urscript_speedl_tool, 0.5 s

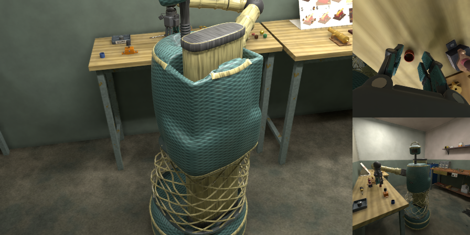R -62 728 1854, 0 100 0, 71 0 70, 48. Base. Camera 1631, -3 57 82, 100 6 0

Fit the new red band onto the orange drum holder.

speedl(in_tool([-0.011, -0.005, 0.018, 0.00, 0.00, 0.00]), a=5)
rq_move(146)
set_base([0.000, 0.000, 0.000])
